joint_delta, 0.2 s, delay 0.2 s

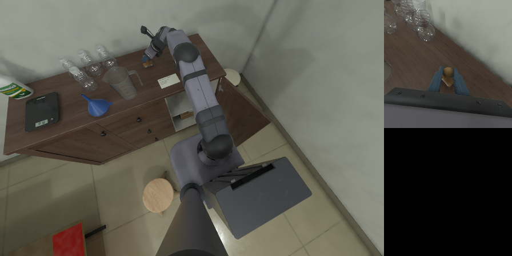R joints 2 59 56 -132 -39 106, 770 103 836, 55 45 -71, 64 -77 1, 30. Torso joints 687. Camera -8 125 1431, 34 -15 -93, -41 -91 0

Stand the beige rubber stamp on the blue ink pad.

R501469520486499522471
